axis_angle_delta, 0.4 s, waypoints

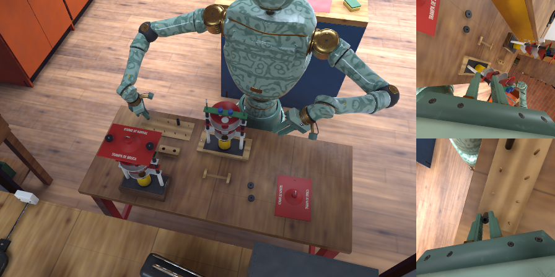R 403 -489 43, -17 21 -96, 78 62 0, 14. L 445 172 281, 25 -64 -73, 26 -68 69, 24. Base. Camera 1258 235 1365, -52 -24 -82, -38 93 -3

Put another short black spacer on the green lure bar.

right position: 0.4 4.3 11.2; rotation: 0.59 -0.80 0.08 0.1; gripper: 0.9
left position: 0.0 0.0 0.0; rotation: -0.21 -0.97 -0.10 0.1
base: 0.0 0.0 0.0
